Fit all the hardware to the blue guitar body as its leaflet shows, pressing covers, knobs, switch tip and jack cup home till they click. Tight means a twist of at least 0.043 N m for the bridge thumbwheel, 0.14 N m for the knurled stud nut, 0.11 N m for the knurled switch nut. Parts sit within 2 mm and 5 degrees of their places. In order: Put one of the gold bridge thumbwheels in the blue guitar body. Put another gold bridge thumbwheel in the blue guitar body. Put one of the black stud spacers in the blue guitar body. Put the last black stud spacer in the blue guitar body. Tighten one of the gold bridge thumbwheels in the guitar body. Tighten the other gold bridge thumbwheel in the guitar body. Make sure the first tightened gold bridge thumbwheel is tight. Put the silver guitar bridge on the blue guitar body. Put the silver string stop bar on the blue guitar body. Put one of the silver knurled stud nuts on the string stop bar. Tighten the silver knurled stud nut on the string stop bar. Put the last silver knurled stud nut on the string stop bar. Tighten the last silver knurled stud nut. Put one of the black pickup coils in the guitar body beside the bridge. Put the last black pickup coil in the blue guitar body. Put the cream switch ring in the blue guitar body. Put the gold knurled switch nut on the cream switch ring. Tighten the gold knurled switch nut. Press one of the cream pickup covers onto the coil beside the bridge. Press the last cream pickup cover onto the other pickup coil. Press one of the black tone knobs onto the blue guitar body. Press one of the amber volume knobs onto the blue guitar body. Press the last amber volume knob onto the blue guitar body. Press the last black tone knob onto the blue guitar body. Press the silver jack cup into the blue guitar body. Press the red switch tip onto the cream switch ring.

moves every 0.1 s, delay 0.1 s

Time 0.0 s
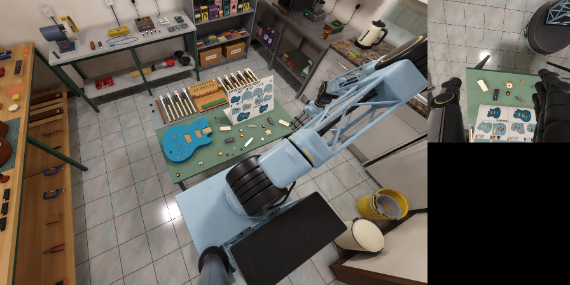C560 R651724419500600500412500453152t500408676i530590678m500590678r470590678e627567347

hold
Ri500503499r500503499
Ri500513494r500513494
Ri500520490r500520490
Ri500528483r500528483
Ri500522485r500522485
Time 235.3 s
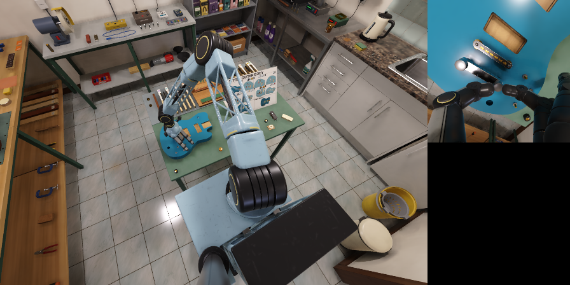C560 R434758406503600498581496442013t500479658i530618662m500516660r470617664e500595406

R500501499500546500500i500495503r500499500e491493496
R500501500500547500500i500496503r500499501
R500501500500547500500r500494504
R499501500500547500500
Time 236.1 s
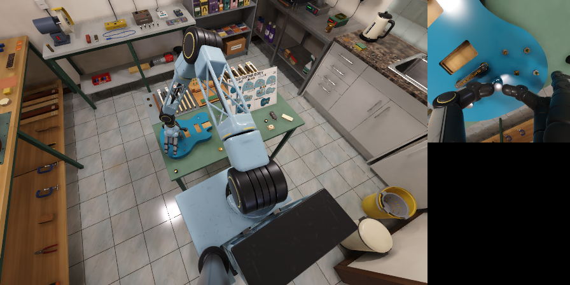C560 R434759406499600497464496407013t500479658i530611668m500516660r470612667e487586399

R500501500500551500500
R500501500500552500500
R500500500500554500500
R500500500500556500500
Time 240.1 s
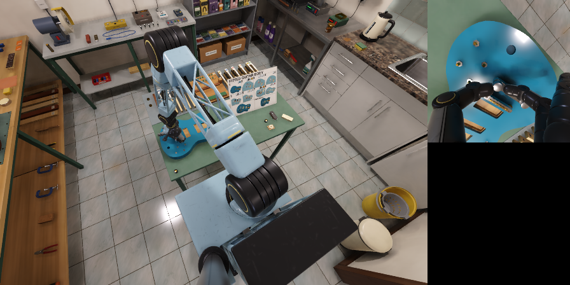C560 R434759406497600501403497526017t500478658i530623658m500519660r470624658e468580387

R501500500499440500500
R501500500499443500500i500501499
R500500501500446500500
R500500500500449500500i500503497
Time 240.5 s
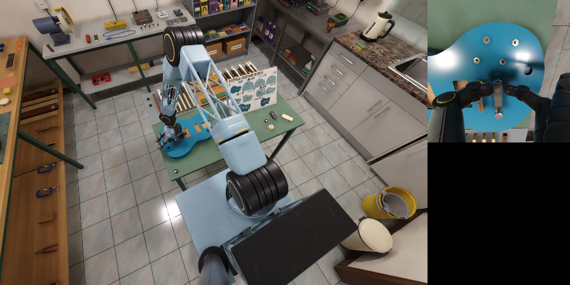C560 R434759406498600498417497445017t500478658i530623659m500519660r470624657e481584395

R500500499500450500500e531514518
R501500500499452500500
R501500500499453500500
R500500500500453500500
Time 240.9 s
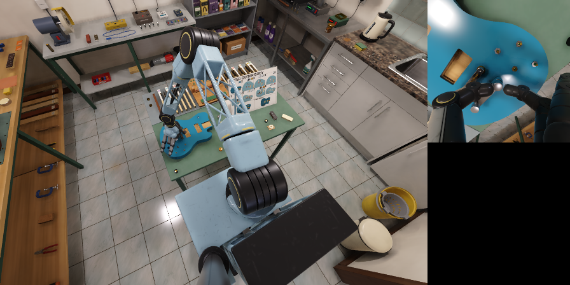C560 R434759406500600496473496404017t500478658i530622659m500519660r470624657e492590402

R499500499500453501500
R501500499500453500500
R502500501500453500500e515511507
R500500500500453500500e520516509
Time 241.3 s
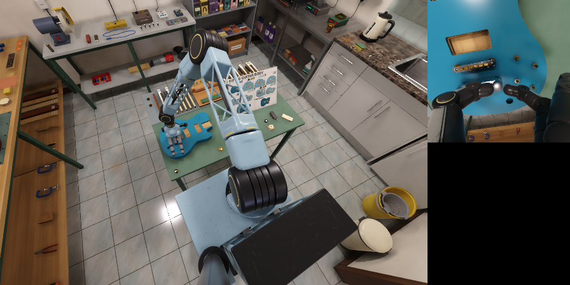C560 R434759406502600497540496408017t500478658i530622659m500519660r470624657e498594405

R500501500499453500500i500503498e526522511
R501500500500463500500t500504500m500496500e523519509
R501500501500479500500t500505500m500495500
Rt500501500m500495500
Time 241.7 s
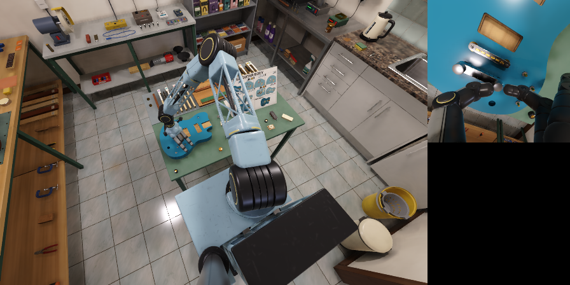C560 R434758406503600498584496445015t500479658i530624658m500517660r470625657e507601408

R500501499500499500500t500499500m500495500
Rt500501498i500499501m500497498r500498501
Rt500502498i500494505r500495505
Ri500493506r500493506
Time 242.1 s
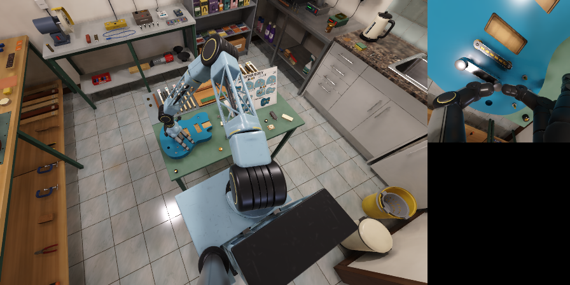C560 R434758406503600498585496448013t500479658i530624657m500515660r470623658e507601408

R499501499500512500500t500503499i500492506r500493506e486489495
R500501499500531500500i500493506r500494505e467475487
R499500499500544500500t500502500i500493505r500496503
R499500499500548500500
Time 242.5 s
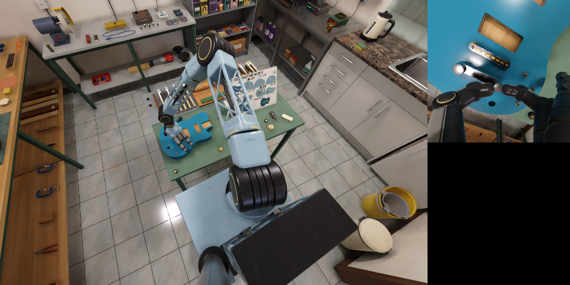C560 R434759406502600497568496427013t500479657i530615665m500516660r470616664e498594405

R500500500500548500500i500498501
R501500500500548500500i500499501r500498501
R500500500500549500500
R499500500500549500500r500497502
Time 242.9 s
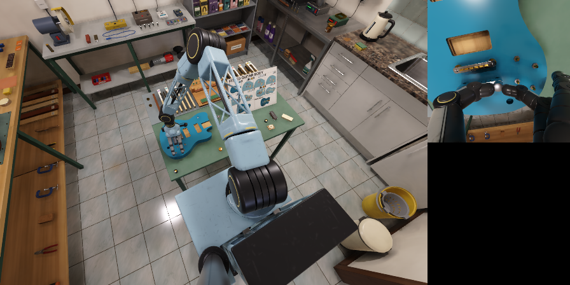C560 R434759406500600496506496400012t500480658i530612667m500516659r470613666e491589401

R500500500500550500500
R499500500500550500500
R499500500500552500500i500500499
R499500500500554500500
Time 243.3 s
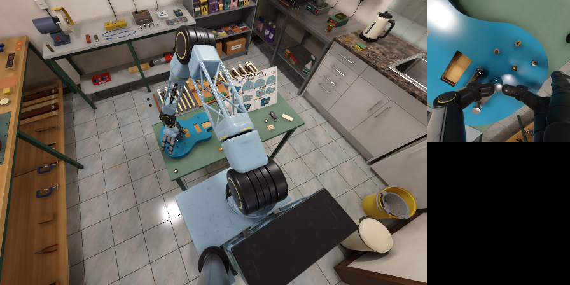C560 R434759406498600497439496421013t500480658i530611668m500516660r470611668e481584395

R500501500500556500500t500502499i500500499
R500501500500559499500
R500500500500561499500
R500500500500561500500
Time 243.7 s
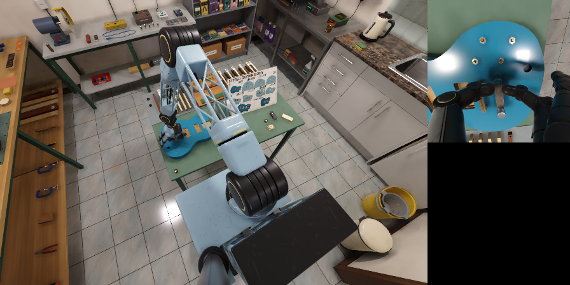C560 R434759406497600500400497491013t500480658i530610667m500516660r470611668e469580387

R500501500500561500500
R500500500500561500500
R500500500500561500500
R501501500500561500500
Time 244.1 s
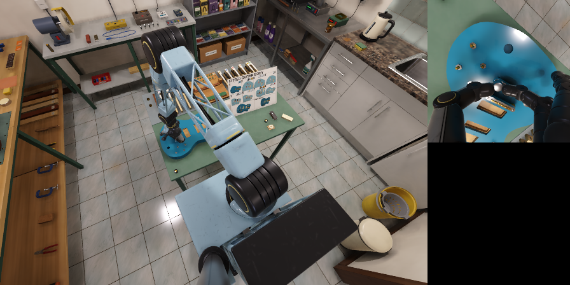C560 R434759407498600502430497571013t500480658i530610667m500516660r470611668e460579380

R501500500500561500500
R501500500500561499500
R501501500500561499500
R500501500501561500500
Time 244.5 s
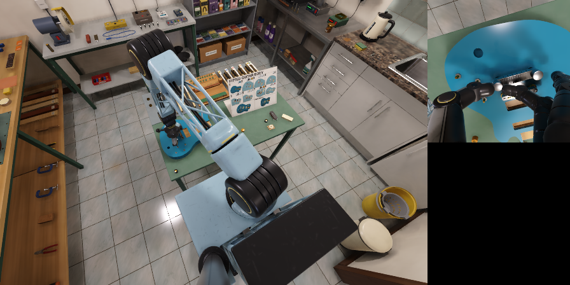C560 R434759407500600503510497599013t500480658i530610667m500516660r470611668e451580373

R500500500501561500500
R501500500500561500500
R500501500500561499500
R500501500500560499500
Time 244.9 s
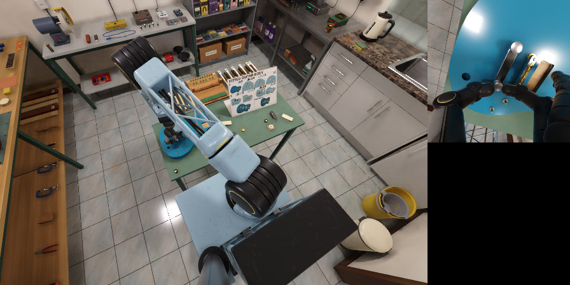C560 R435759407503600501583497556013t500480658i530610667m500516660r470611668e442582365

R500500499501558499500i500500501
R500501499501556500500e482509481
R501501499500551500500t500501499m500498499
R501500500500534500500t500501500i500499500m500499500
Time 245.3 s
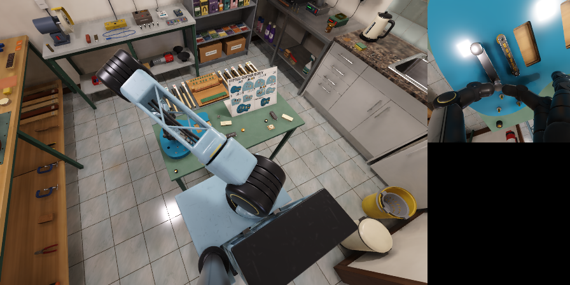C560 R434759406503600499597497477013t500480658i530611668m500516660r470611668e434586357

R500500500500510500500t500499500m500501500
R500500500500480500500
R501501500500457500500t500498500m500502500
R501500501500445500500i500503498m500503500r500503498
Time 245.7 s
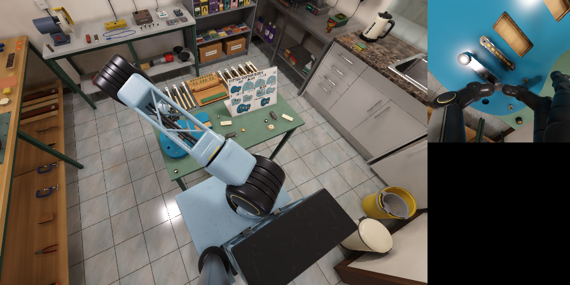C560 R434759406503600499597496475014t500479658i530610668m500517660r470611668e435585358

R500500501500442500500t500499500i500506496r500506496
R500500501500440500500
R500500500500439500500i500508495r500507495
R500499500500439500500i500508494r500507494
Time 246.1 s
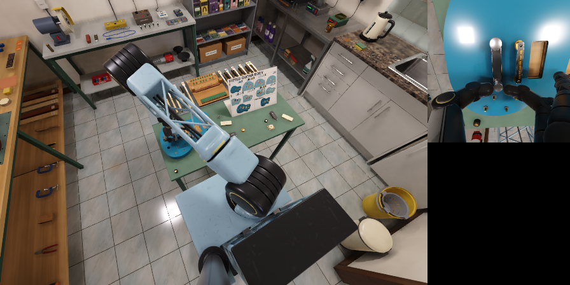C560 R434759407503600502583496556018t500478658i530615664m500519660r470616664e443582366

R500499500500440500500i500506495r500506495
R500500500499440500500i500503497r500504496
R500500500499440500500i500503497r500505496
R500500501499439500500i500503497
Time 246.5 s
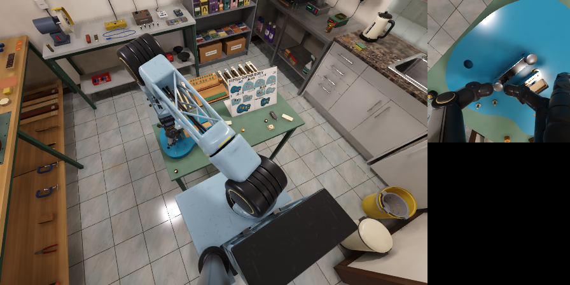C560 R434759407501600503511497599018t500478658i530619662m500519660r470621660e452580374

R499500500500439500500
R499500499500440500500i500503497
R500500499499440500500i500507494
R501499500499440500500
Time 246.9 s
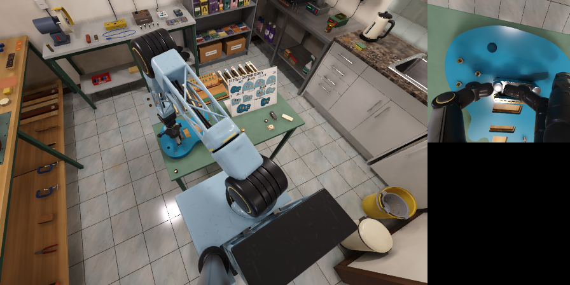C560 R434759407498600503431497572018t500478658i530617663m500519660r470625657e460579381

R501500500499439500500
R500500499499439500500i500503497
R500500500500440500500
R501500500500441501500
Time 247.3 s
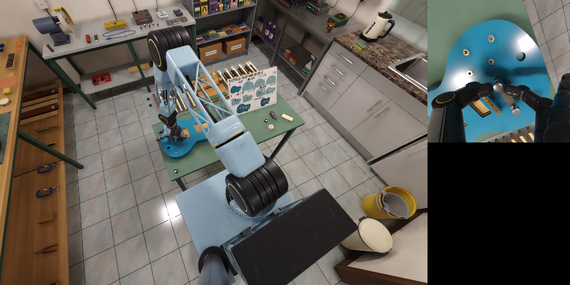C560 R434759406497600500400497493018t500478658i530624657m500519660r470625657e471581389

R501500500499442501500
R501500500499444500500
R500500501500446500500
R500500499500456500500t500503500m500497500
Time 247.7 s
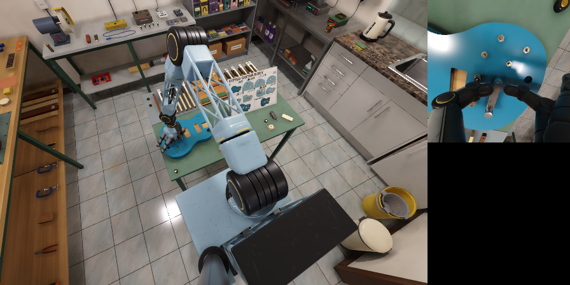C560 R434759406498600497438497422018t500478658i530625657m500519660r470625657e483585396

R500500500500474500500t500505500m500495500
R500500500500489500500t500505500
Rt500504500m500495500
Rt500500499i500499501m500498499r500499501
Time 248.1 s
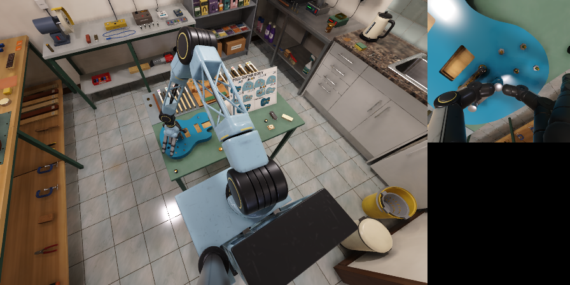C560 R434759406499600497468497405013t500481658i530625657m500517660r470625657e486587399

Rt500501498i500495505m500497498r500496504
Ri500493506r500494505
Ri500493506
R500500500500503500500i500495504r500496503
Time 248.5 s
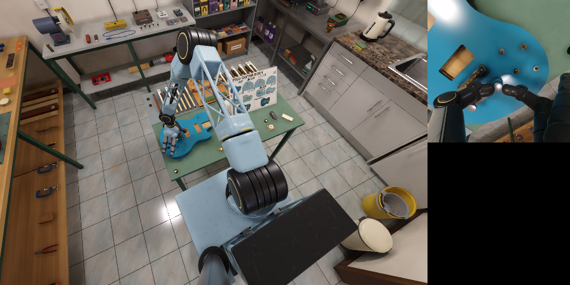C560 R434759406499600497468497405013t500480658i530620661m500516660r470619662e486587399

R500500500500519500500i500496503m500498499e495497497
R500500500500538500500
R500500500500550500500i500497502
R500500500500554500500i500497502r500504497
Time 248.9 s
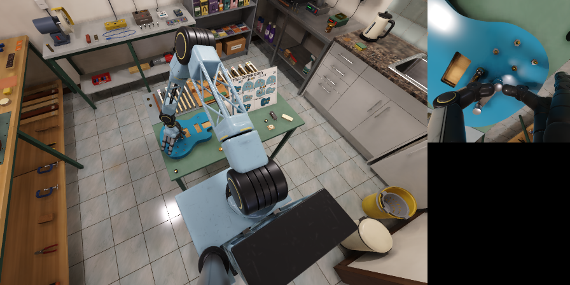C560 R434759406498600497437496422013t500480657i530615665m500516660r470613667e481584395

R500500500500556500500
R500500500500558500500i500497502
R500500500500560500500
R500500501500560500500
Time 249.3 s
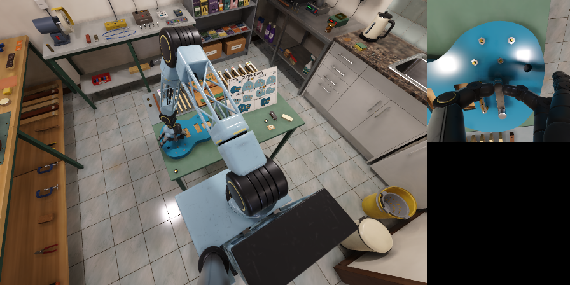C560 R434759406497600499400496493013t500480657i530612667m500516660r470615665e470581388

R500500501500560500500
R500500501501560499500
R500500500501560499500
R500500500500560500500
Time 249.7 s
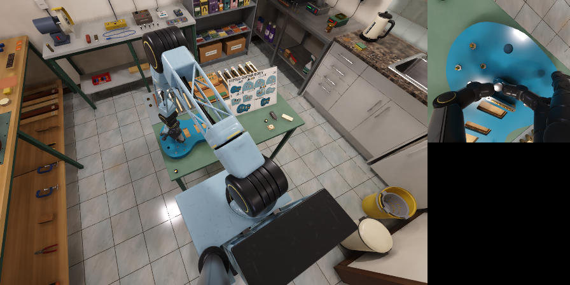C560 R434759407498600502430497571013t500480658i530611667m500516660r470616665e459579380

R501500500500560500500
R501500500500560500500
R500500500501560500500
R500501500501561500500
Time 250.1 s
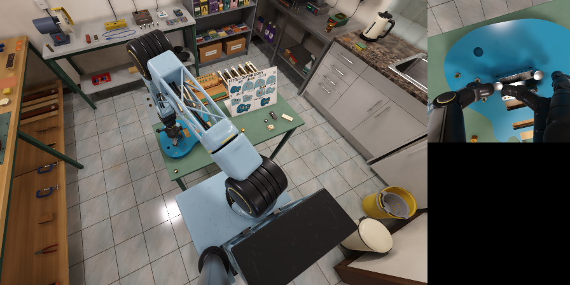C560 R434759407500600503509497600013t500480658i530611667m500516660r470616665e451580373

R500500500500550500500
R500500500500527500500t500502500
Rm500497499
hold
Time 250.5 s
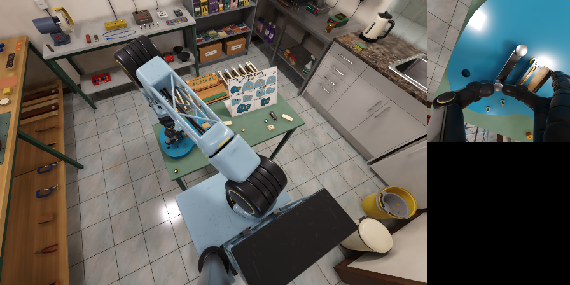C560 R434759407502600503562497579013t500480658i530611667m500516660r470616665e446581369

hold
R500501500501499499500t500503499m500496498
R500501500502500498500t500506497i500499501m500491495r500500499
Rt500510495i500495503m500486492r500498501
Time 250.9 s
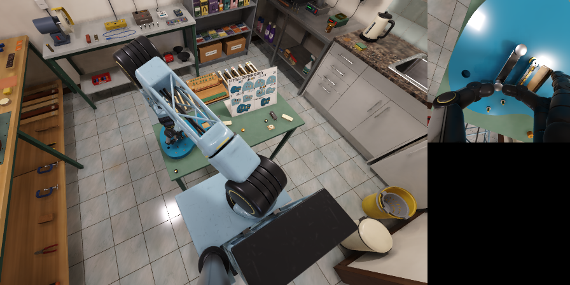C560 R434759407503600503561496579013t500480658i530611668m500516660r470616665e444581367

Rt500511495i500493504m500484491r500496503
Ri500493504r500498502
Ri500492504r500499500
Ri500492504r500499501
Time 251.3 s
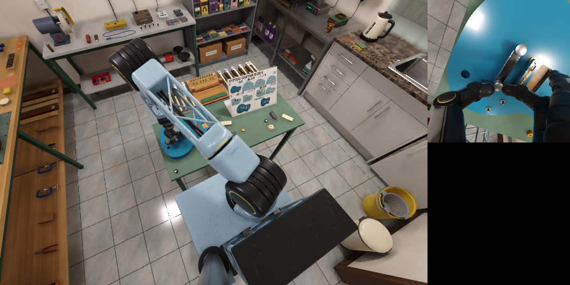C560 R434759407504600504561494579013t500480658i530604672m500516660r470610669e443581366

Ri500493503r500497502
R501501501500501500500i500495503r500495503
R501502501500507500500t500510495r500497502
R501502501500515500500
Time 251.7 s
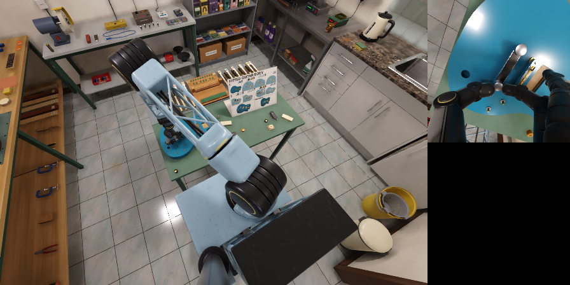C560 R434759407504600504562494578013t500480658i530597675m500516660r470605672e443581366

R501501500501519500500i500498500r500498501
R501501500500520499500i500499500r500499500
R501502500500520499500
R501501501500520500500r500498501
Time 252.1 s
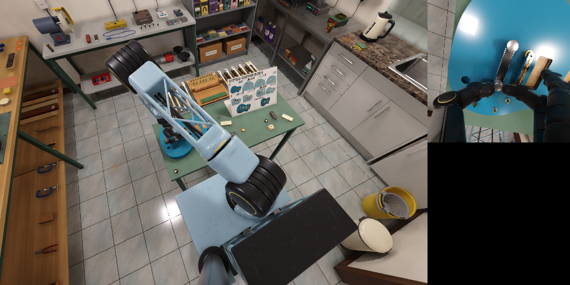C560 R434759407505600503580494560013t500480658i530594676m500516660r470604673e440582363

R501501500500520500500r500496502
R501501501500520500500
R501501500500520500500
R501501500501520500500r500497501
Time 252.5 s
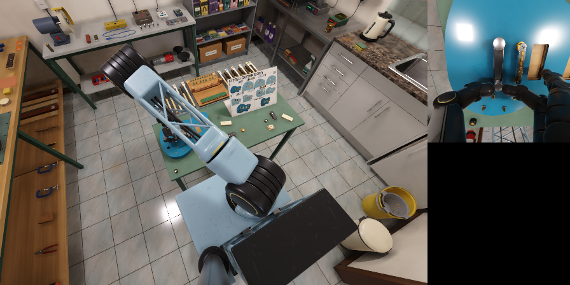C560 R434759407505600502593494536013t500480658i530595676m500516660r470600674e437584360

R501501500500520499500
R501501500500520499500r500497501
R501502501500520500500r500496501
R501502501500520500500
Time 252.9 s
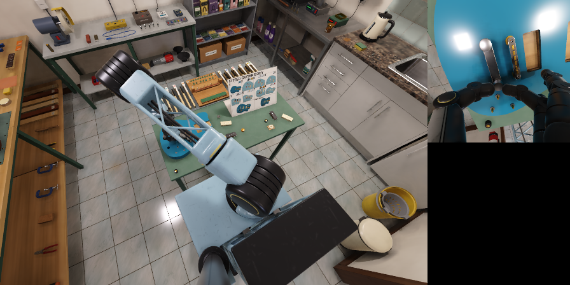C560 R434759406506600500599494509013t500480658i530595676m500517660r470597675e434585357

R501501501500520500500
R501501500500521500500
R501501499500520500500
R501501500500518499500
